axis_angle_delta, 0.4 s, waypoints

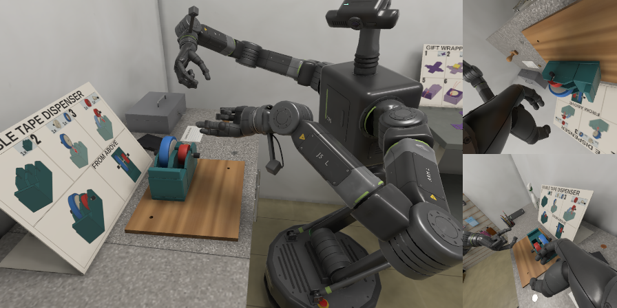R 528 -99 249, -56 59 -58, 80 56 -20, 35, tips 15 22 125, 24 72 126, 6 72 125, -10 40 66, -21 39 60. L 532 151 209, 97 -22 2, 17 81 55, 40, tips 15 -19 124, 24 -74 125, 6 -74 125, -10 -41 64, -22 -39 58. Base. Camera 551 761 513, -12 -84 -53, -99 14 1

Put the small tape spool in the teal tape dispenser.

right position: 0.1 0.0 0.0; thumb: 0.0 0.0 0.0; index: 0.0 0.0 0.0; middle: 0.0 0.0 0.0; ring: 0.0 0.0 0.0; little: 0.0 0.0 0.0
left position: 2.7 1.1 2.1; rotation: -0.88 -0.20 -0.44 4.4; thumb: 0.0 0.0 0.0; index: 0.0 0.0 0.0; middle: 0.0 0.0 0.0; ring: 0.0 0.1 0.1; little: 0.1 0.0 0.1
base: 0.0 0.0 0.0
